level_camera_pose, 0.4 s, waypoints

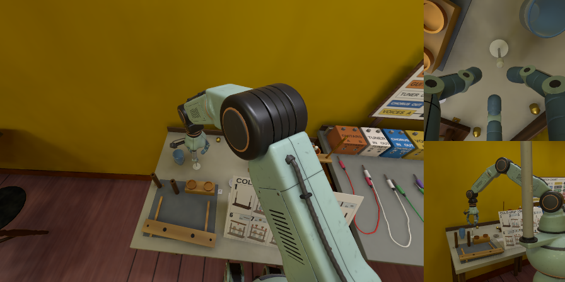R -66 651 433, 1 100 0, 9 0 100, 35, tips 0 -25 147, 22 13 147, -22 13 146. Base. Head 6 52. Camera 1516, 0 79 61, 100 0 0
R484663358501600500509500600035t500500500i500500500m500500500 B500500500 E500500

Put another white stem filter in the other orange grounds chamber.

R481664359502600500509500600035
